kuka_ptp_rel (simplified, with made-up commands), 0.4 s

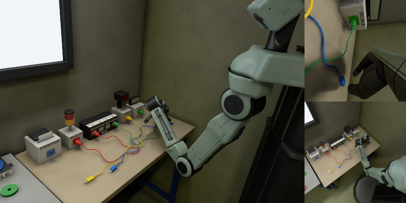R joints 39 17 112 -52 -91 -14, 355 -474 54, -62 -41 -67, 49 -87 7, 14, tips 19 33 149, 20 80 150, 8 53 89, -13 49 80. Torso joints 511. Base. Camera 283 722 666, 14 -91 -40, -98 -19 10

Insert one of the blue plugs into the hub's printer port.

PTP_REL {A1 1.19, A2 -1.99, A3 -1.89, A4 0.70, A5 3.16, A6 2.44}
GRIP(13.6)
